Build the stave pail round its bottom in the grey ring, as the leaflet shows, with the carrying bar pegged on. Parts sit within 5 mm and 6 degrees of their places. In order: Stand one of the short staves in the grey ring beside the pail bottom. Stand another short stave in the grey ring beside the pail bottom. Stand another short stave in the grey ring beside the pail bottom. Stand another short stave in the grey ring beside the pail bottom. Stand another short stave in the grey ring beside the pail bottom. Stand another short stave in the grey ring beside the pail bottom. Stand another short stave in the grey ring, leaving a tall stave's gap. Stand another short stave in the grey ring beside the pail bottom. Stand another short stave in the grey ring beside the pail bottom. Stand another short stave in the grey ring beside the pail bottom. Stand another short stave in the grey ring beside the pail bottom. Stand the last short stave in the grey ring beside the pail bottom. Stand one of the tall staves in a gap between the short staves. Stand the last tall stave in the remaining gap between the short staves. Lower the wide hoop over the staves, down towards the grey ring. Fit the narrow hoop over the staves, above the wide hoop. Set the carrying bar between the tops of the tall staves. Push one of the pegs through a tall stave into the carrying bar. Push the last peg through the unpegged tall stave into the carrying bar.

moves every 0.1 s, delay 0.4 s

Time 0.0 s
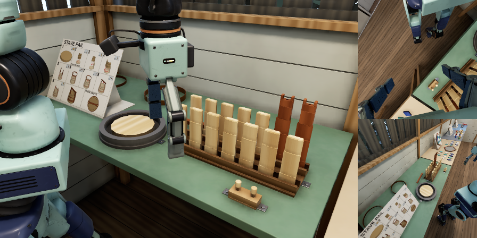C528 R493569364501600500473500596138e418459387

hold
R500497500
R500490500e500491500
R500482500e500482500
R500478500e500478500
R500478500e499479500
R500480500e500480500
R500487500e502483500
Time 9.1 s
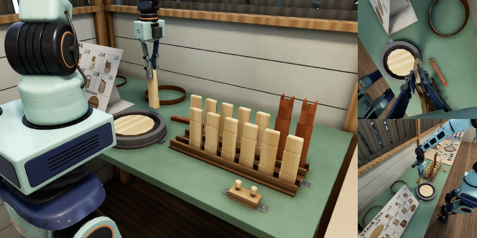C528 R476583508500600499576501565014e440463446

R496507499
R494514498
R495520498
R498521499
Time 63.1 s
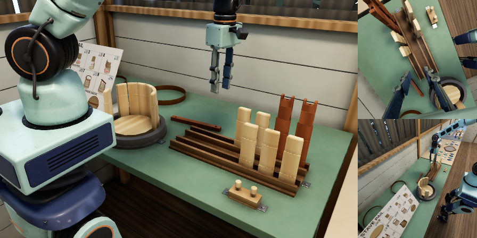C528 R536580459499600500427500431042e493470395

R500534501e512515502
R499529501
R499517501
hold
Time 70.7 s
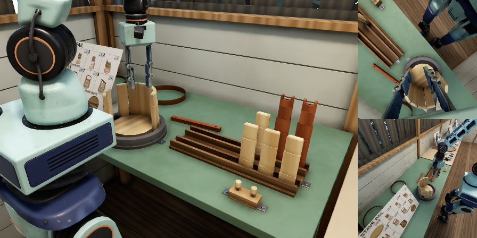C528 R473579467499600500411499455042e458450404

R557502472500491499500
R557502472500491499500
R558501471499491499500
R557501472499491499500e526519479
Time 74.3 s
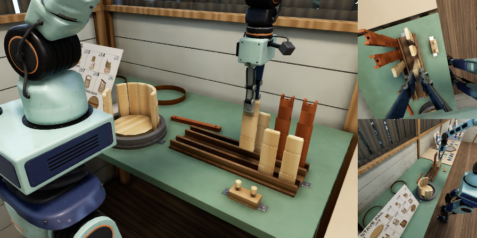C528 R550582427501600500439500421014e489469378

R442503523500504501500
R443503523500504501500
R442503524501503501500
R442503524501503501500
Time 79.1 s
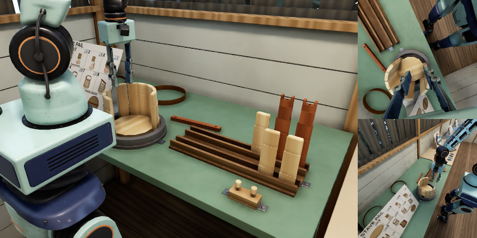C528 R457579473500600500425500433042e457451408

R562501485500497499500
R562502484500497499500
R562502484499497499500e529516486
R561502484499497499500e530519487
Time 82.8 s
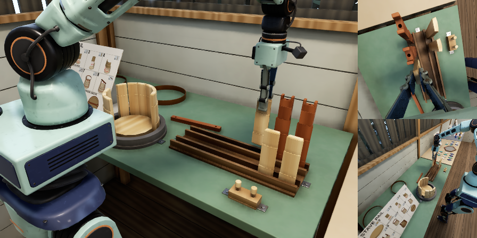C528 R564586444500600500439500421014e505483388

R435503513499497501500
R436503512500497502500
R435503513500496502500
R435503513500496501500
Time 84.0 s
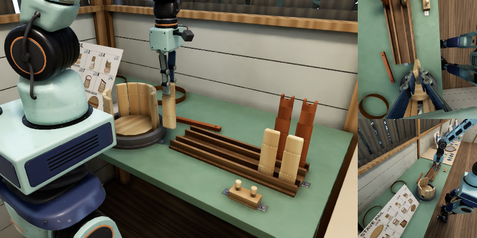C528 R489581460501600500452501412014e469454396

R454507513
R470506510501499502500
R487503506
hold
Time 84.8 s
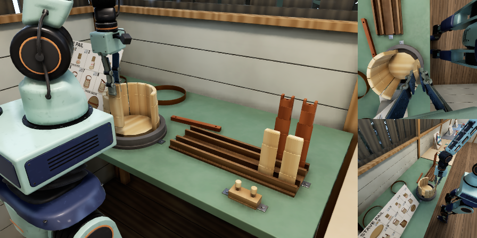C528 R448585470501600500458501409014e458452410

R498516504
R498521505498499500500
R499521502
R499520500
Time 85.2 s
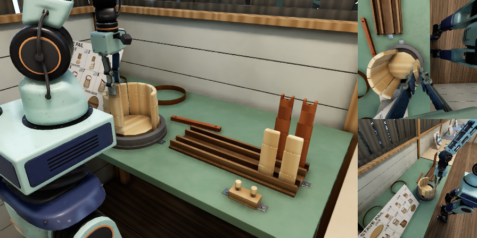C528 R448585470500600501458501409014e459452410

R499519500
R499517501
R499514501
R500507501
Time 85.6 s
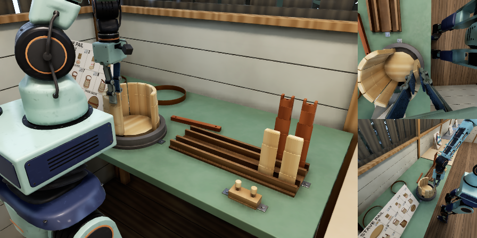C528 R448595472500600498459498409014e466456420

hold
hold
hold
R499504499500500500528
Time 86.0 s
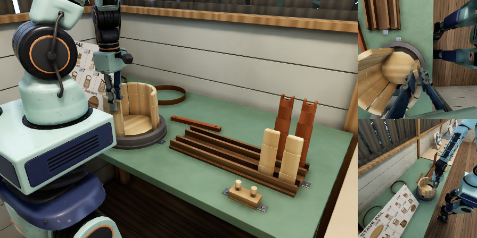C528 R447600472501600498459499409014e467459426

hold
R500502500
hold
hold
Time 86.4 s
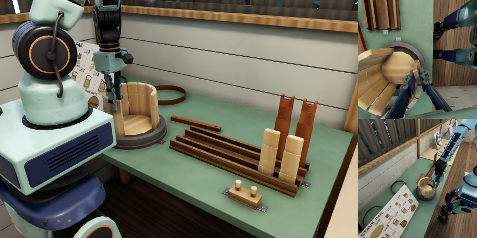C528 R448600472500600498459499409014e468460426

hold
R500492500
R500477500
R501463500e490485468
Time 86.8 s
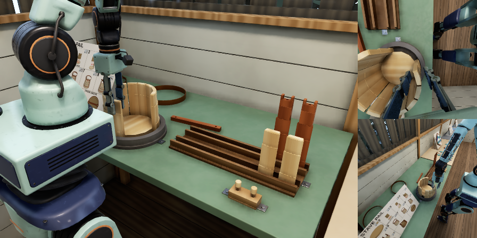C528 R447601472500600498459499409042e468460427

R503456499e484483462
R512458495500501500500e479483461
R524468489e479487464
R538481483499502501500
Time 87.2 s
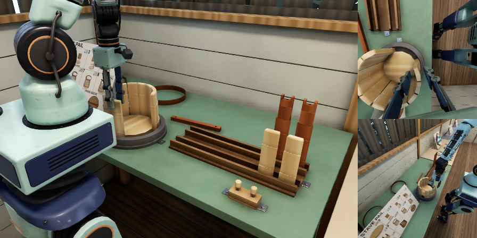C528 R447595472500600499459499409042e466458423

R550493478499503501500
R557500474500504500500
R558502473500504500500
R558502474500503499500
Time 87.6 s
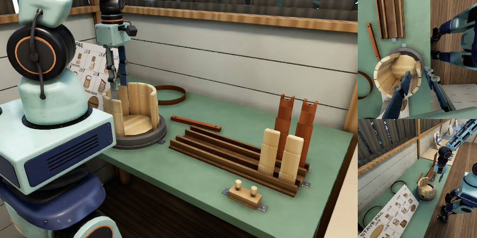C528 R454579469501600499458499409042e457450406

R558502474500503499500
R558502473500503499500
R557502473500503499500
R557502474499503499500
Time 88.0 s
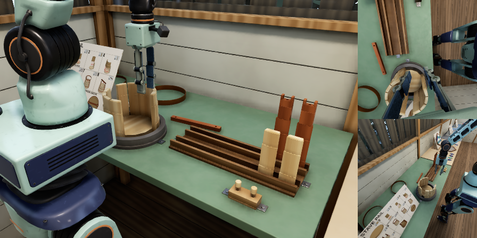C528 R475578459499600499454499411042e459450396

R559502474499504499500e526514482
R558502474500504499500e525516482
R558502474500503499500e524517483
R558502474500503499500e525519485
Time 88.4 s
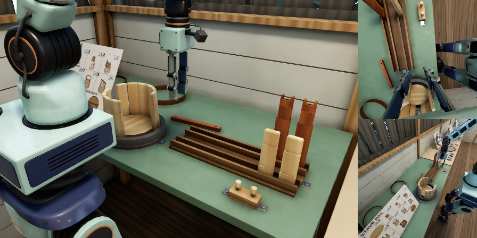C528 R503579446499600500449499414042e467454388

R558503474499503499500e525520487
R558503473499504498500e525521488
R557503474500504499500e524523490
R552508477500503499500e524524493
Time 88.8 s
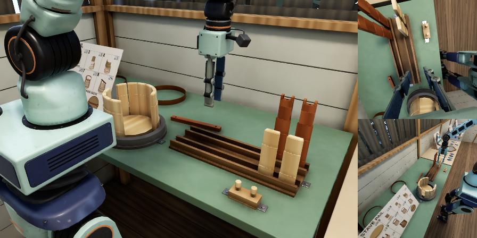C528 R528580434499600500445499416042e479461379

R544517481500502499500e524526495
R530526487
R515534493500501499500
R505536499
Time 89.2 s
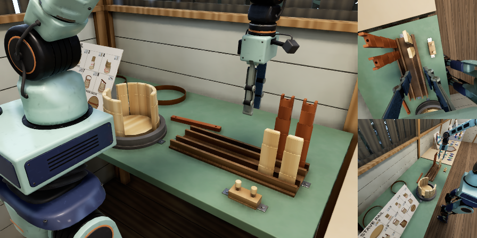C528 R549580423499600500441499419042e490471373

R501533501
R500523501
R499511501
hold
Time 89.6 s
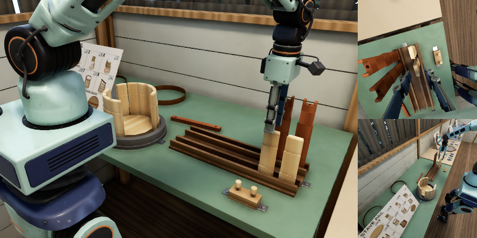C528 R563593417498600501439500421042e499482372

hold
hold
R500500500500500500460
R500500500500500500460
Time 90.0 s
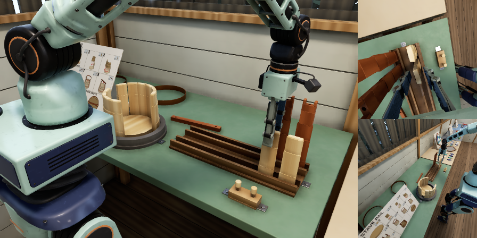C528 R563601417499600500439500421042e503486372

R500500500500500500460
hold
hold
hold
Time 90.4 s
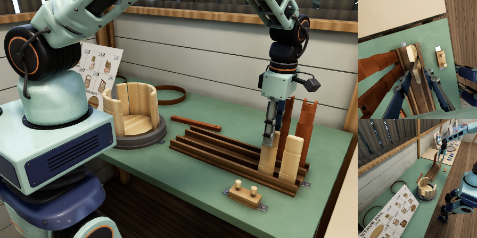C528 R563601417499600500439500421037e503486372

R500491500
R500476500
R499462500
R497455502e484481498
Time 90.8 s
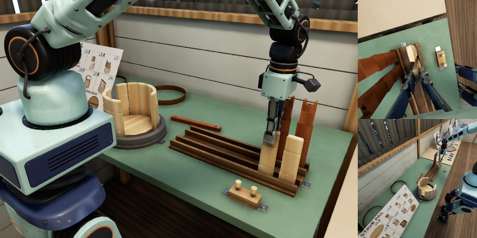C528 R563601417499600500439500421014e503486372

R487460507499497500500e482480499
R471473514499494500500
R456486522500491500500
R447495527500490501500
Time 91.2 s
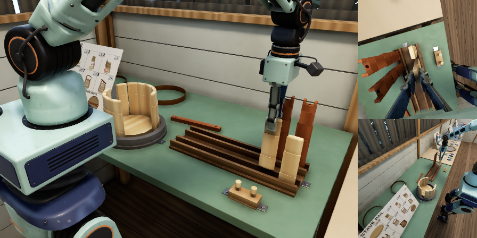C528 R563589417500600500439500421014e499481372

R444501528500489501500
R442503529500489501500
R442503529501489501500e483485510
R442503530501488501500e485488511
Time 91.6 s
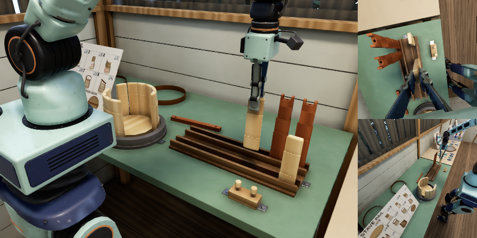C528 R549579424501600500447500415014e490471373

R442503530500488501500e486489514
R442502530500489501500
R443502529501489501500
R443503529501489501500
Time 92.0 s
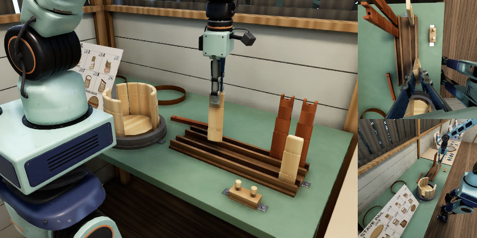C528 R527580436501600500460500408014e481462379

R443503529500489501500
R443502530500489501500
R443503529501489502500
R443504527501489502500
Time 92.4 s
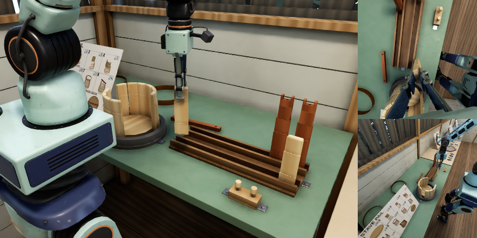C528 R499581451501600500479500402014e474457386

R448505522501491501500
R457506514500495501500
R470506507500498501500
R487503503
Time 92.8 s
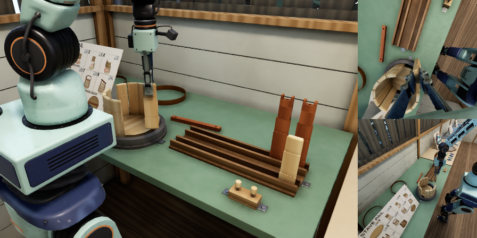C528 R477583462501600499493499400014e470455397

hold
hold
hold
R498508501500499500500
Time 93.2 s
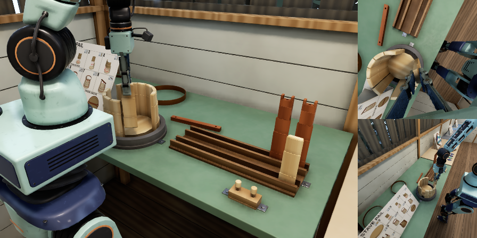C528 R458585469501600499502499400014e468454406

R497516501
R497521501
R499521501
R499520501
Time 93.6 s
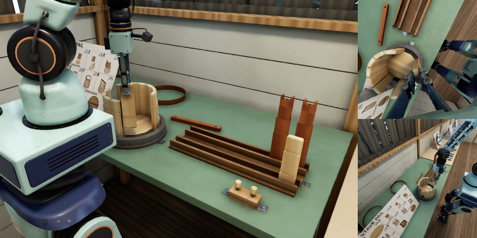C528 R458585469500600500502500400014e468455406

R499518501
R499515501
R499513501
R499508500
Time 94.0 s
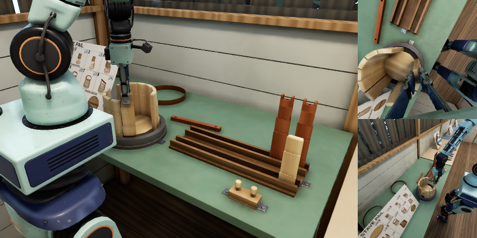C528 R457595469500600499503499400014e472458413

hold
hold
hold
R500504500500500500528
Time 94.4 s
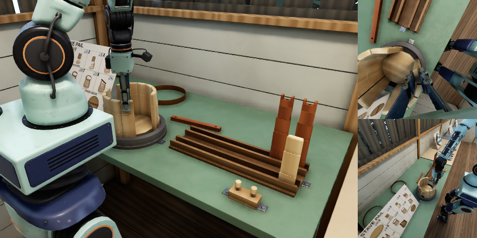C528 R457600470500600500503500400014e474461420

hold
hold
hold
hold
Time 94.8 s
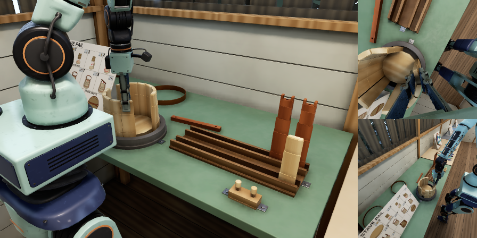C528 R457600470500600500503500400014e474461420

hold
R500491500e501497491
R500475500
R502461499
